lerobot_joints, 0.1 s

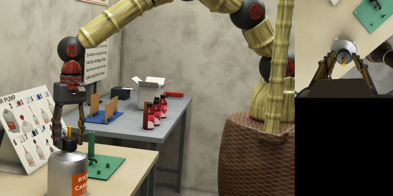R joints -51 38 22 68 0 52 70, 478 550 937, 0 0 -100, -33 -94 0, 60. Torso joints 255. Camera -393 1386 1297, 56 -81 -18, -81 -58 6
{"j1.pos": -50.9, "j2.pos": 38.5, "j3.pos": 21.9, "j4.pos": 67.6, "j5.pos": -0.1, "j6.pos": 51.8, "j7.pos": 70.5, "grip.pos": 46, "t1.pos": 255.3}

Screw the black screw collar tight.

{"j1.pos": -50.8, "j2.pos": 38.4, "j3.pos": 21.9, "j4.pos": 67.5, "j5.pos": -0.1, "j6.pos": 51.9, "j7.pos": 40.7, "grip.pos": 46, "t1.pos": 255.3}
